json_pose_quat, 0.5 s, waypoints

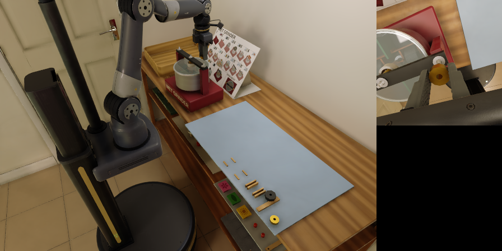R 515 155 291, 0 0 -100, -3 -100 0, 28. Base. Camera -44 -858 841, 31 70 -65, 89 -46 -7
{"arm": {"position": [0.515, 0.155, 0.291], "rotation": [0.002, 1.000, -0.015, 0.001], "gripper": 0.028}, "base": [0.000, 0.000, 0.000]}

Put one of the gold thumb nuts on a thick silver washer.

{"arm": {"position": [0.515, 0.155, 0.260], "gripper": 0.000}}
